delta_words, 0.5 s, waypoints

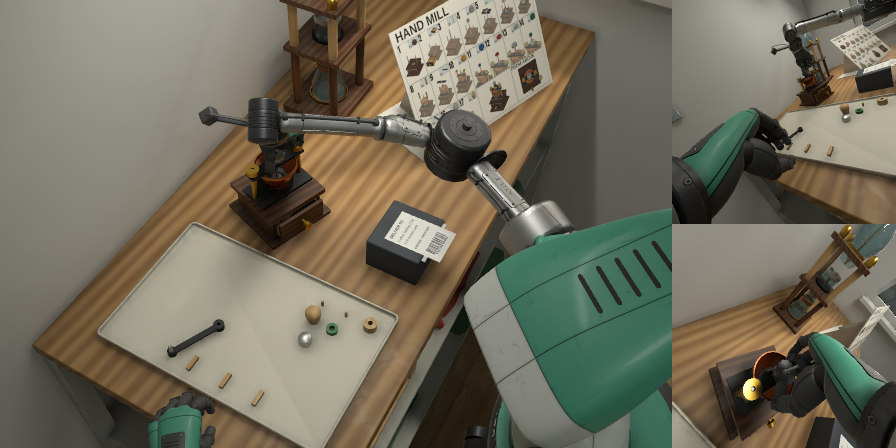R -122 997 964, -3 100 0, 20 1 98, 18, tips 16 24 107, 17 69 108, 6 45 63, -10 43 56, -22 42 51. L -201 1035 452, 13 83 54, 20 51 -84, 16, tips 15 -32 124, 21 -62 125, 4 -62 125, -13 -63 122, -28 -65 109. Base. Camera 2004, -1 78 63, 100 1 0

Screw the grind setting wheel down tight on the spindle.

R down 1 tipright 1 close 14t500499500i501501500m500500500r500500500l500500500 L away 1 tipaway 0 open 1t500500500i500500500m500499500r500499500l500501500 B500500500
